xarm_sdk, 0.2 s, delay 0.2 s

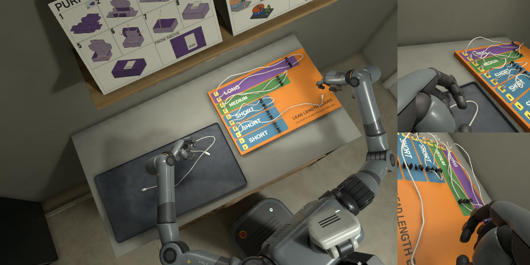R 436 -587 116, 0 -1 -100, 91 41 0, 8, tips 18 29 108, 25 64 109, 6 44 75, -13 40 66. L 600 77 117, -54 -55 -64, -80 58 18, 11, tips 17 -27 107, 26 -65 109, 6 -44 75, -13 -40 67. Base. Camera 286 218 1508, 25 -14 -96, -63 -77 -5
right.set_servo_cartesian([435.5, -587.4, 115.8, -179.8, 0.3, 114.1])
right.set_gripper_position(70)
right.move_thumb(17.6, 29.3, 108.1)
right.move_index(25.5, 63.6, 109.3)
right.move_middle(5.6, 43.8, 74.9)
right.move_ring(-13.1, 39.9, 66.4)
left.set_servo_cartesian([599.7, 77.1, 116.7, 164.4, -48.3, -114.1])
left.set_gripper_position(95)
left.move_thumb(17.2, -27.2, 107.4)
left.move_index(25.6, -65.1, 108.8)
left.move_middle(5.6, -43.7, 74.8)
left.move_ring(-13.1, -40.3, 66.8)
base.move(0.0, 0.0, 0.0)

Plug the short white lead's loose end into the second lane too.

right.set_servo_cartesian([432.7, -589.1, 74.8, -179.9, -0.4, 114.1])
right.set_gripper_position(69)
right.move_thumb(17.2, 29.4, 108.5)
right.move_index(25.3, 63.6, 109.2)
right.move_middle(5.6, 43.8, 75.0)
right.move_ring(-13.3, 39.9, 66.5)
left.set_servo_cartesian([599.8, 77.1, 116.8, 164.3, -48.4, -113.9])
left.set_gripper_position(94)
left.move_thumb(16.9, -26.6, 107.1)
left.move_index(25.8, -65.0, 108.8)
left.move_middle(5.6, -43.5, 74.6)
left.move_ring(-13.1, -40.3, 66.9)
